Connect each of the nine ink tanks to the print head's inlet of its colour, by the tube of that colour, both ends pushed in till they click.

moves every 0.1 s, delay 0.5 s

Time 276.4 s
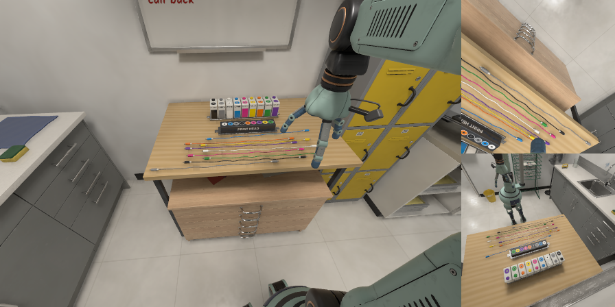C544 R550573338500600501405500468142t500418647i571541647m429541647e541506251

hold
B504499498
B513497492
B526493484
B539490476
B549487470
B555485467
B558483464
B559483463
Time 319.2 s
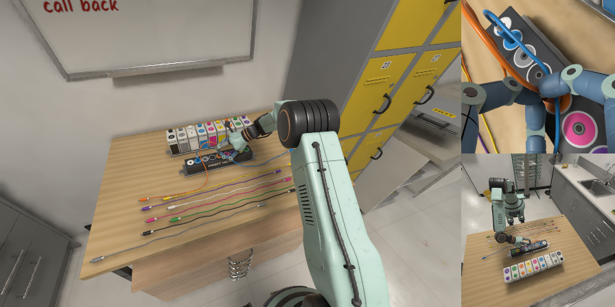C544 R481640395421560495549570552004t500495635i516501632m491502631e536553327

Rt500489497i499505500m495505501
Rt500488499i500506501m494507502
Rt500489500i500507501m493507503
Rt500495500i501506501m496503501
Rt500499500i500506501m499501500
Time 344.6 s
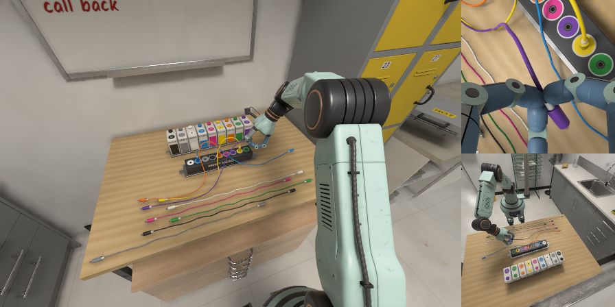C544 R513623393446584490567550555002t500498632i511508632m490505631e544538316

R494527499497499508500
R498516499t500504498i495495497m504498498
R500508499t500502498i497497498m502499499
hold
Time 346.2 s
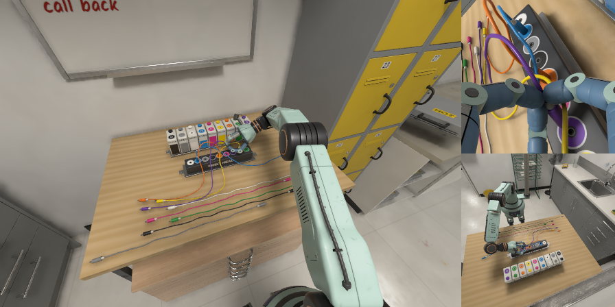C544 R491635400418550473533581548002t500497632i511507632m490505631e542573336

R503499502
R504500502
hold
hold
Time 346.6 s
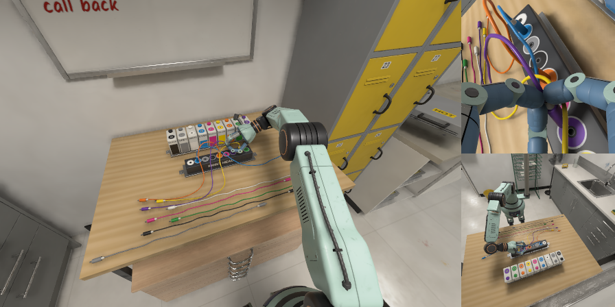C544 R491635400418550473533581548002t500497632i511507632m490505631e542573336

hold
R499501500
R499501499
R499501499
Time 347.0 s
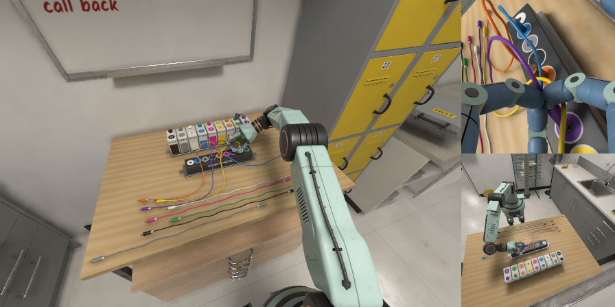C544 R492635401418550473534581548002t500497632i511507632m490505631e543574336

R498501499
hold
hold
hold
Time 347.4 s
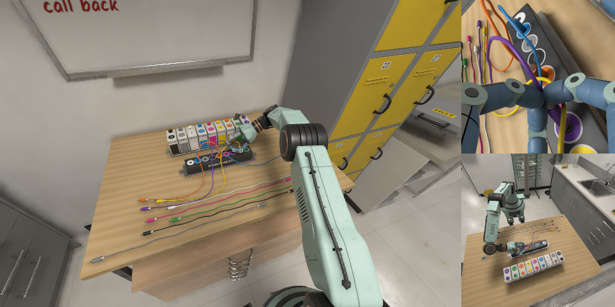C544 R492635401418550473533581548002t500497632i511507632m490505631e543574336

hold
hold
R500499500
R500498500
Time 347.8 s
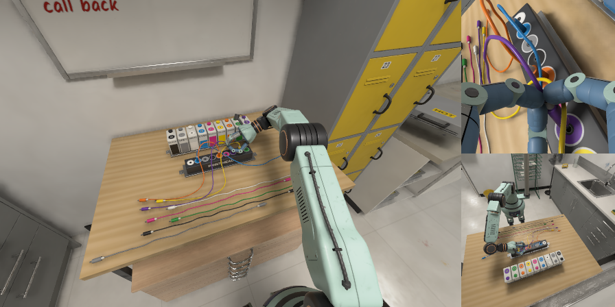C544 R491636401418550473533581548002t500497632i511507632m490505631e543574336

R501498500
R502500500
hold
hold
hold
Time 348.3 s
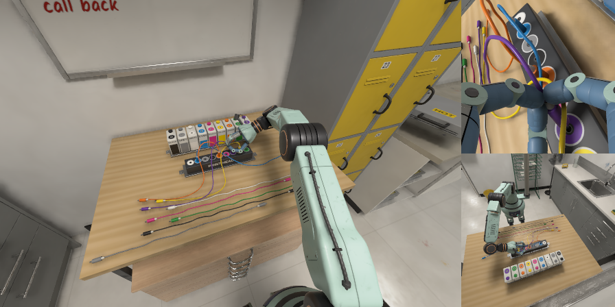C544 R491635401418550473534581548002t500497632i511507632m490505631e543574336

R500503501t500503499i497497498m502500499
R500506502
R500507501
R501506500i497497498
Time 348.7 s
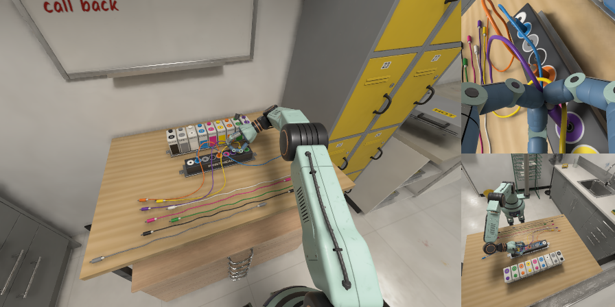C544 R492635401418550473533581548002t500497632i511507632m490505631e543574336

R503505499502500499500
R505504499504500497500
R507504499504500497500i495498497m503500499
R508504499505500497500t500504497
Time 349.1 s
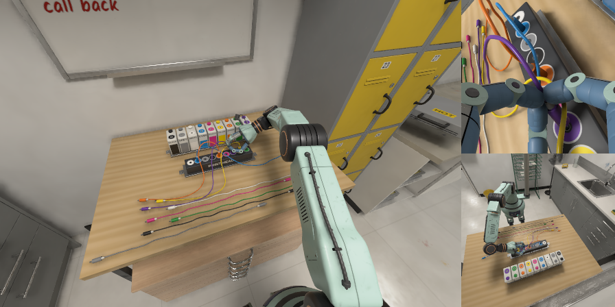C544 R492636401418550473533581548002t500497633i511508633m490505632e543575337

R508504499505500497500i493499496m504499498
R507503499505500497500t500505496i491500496
R507503499505500497500m505498497
R507504499504500497500i490500496
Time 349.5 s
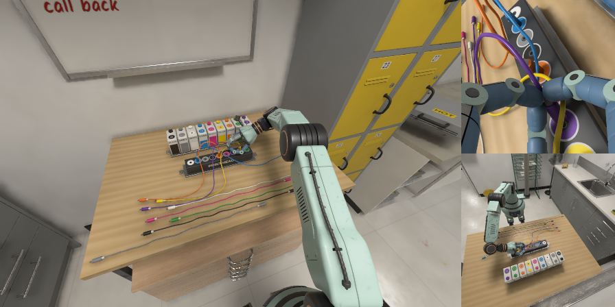C544 R493638401419552474535579550003t500497633i513505633m490505632e543574336

hold
hold
R501504500500500499500
hold
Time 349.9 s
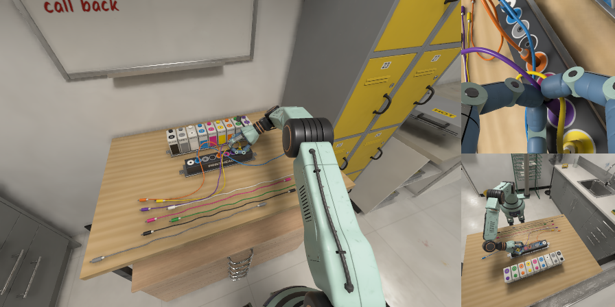C544 R495638401421557479538574556004t500497633i515503633m490505632e544568335

hold
hold
hold
hold
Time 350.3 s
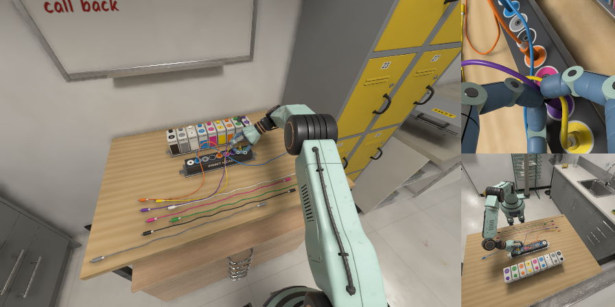C544 R497638401422560481539570559004t500496633i515502633m490504632e544565334

hold
R502506501500501499500t500510493i484498491m510495492
R502509501t500516487i477493482m518491484
R502512501t500520482i472491476m522489478
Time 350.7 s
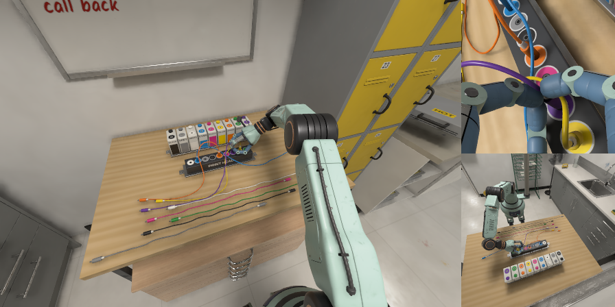C544 R497638400422560481539570560004t500496633i515502633m490504632e544565333

R502514501
R502516502t500519483i473493479
R502518502
R502515502
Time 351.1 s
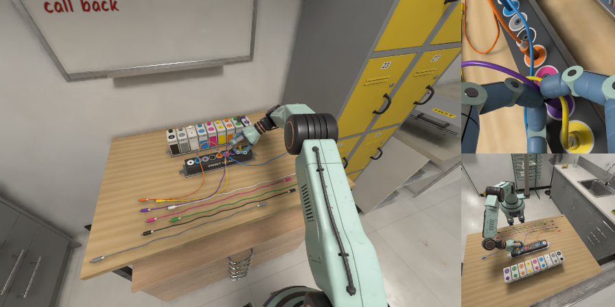C544 R497639400422560481540570560003t500497633i515502632m491504631e544565333

R501514501
R500506501
R500498501
R500497501
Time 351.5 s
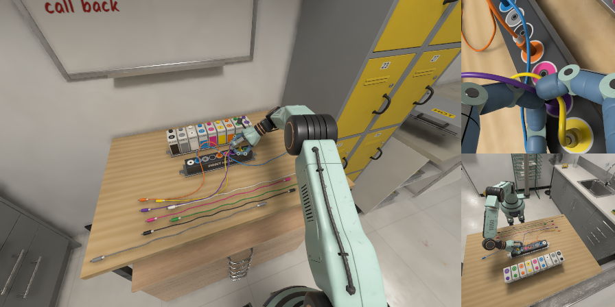C544 R497640401422560482540569560002t500497632i514499630m491503631e544566334

R500498501
Rt500517484i475493481
hold
Rt500517484m522487478
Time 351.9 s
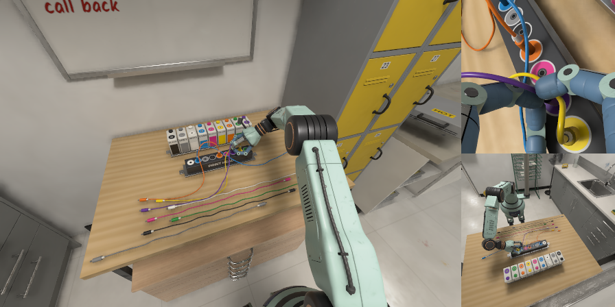C544 R498640401422560482540569560002t500497632i514498630m491503631e544566334

hold
hold
Rt500514486i479492483m519488481
R501499501t500500495i491498493m508495491
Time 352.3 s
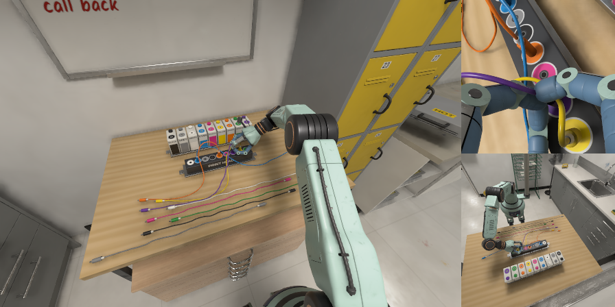C544 R497639400423561481540570559000t500500631i512499629m492505631e544565333

R502498501t500484500i505506501m494503499
R502497501t500477502i510510503m489507501
R502496500t500477503i511511503m489507503
R502496500t500487501i508512502
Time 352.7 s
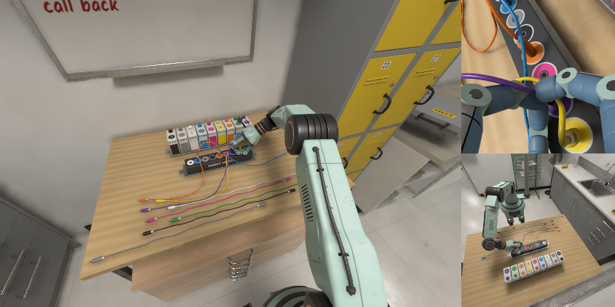C544 R497639400423560481540570559000t500500632i511499630m492505631e544565333

R506492502501500499500t500497500i507511502
R512488503503499498500t500502499i506510501
R522483499508497495500
R532478495513495492500i500502500
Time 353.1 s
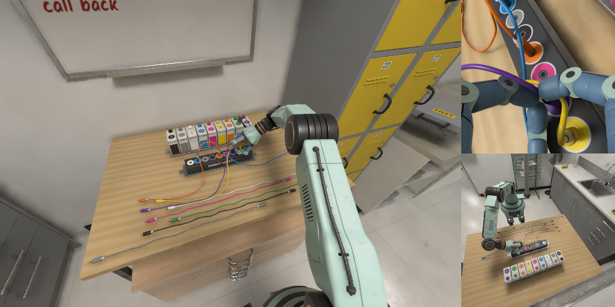C544 R498639400423561481540570559012t500487632i515503631m488507630e544565333

R544476491517491487500i498499500
R552478488520488484500i497498499
R556484485521485482500i497496499
R558491482520482480500i497495499
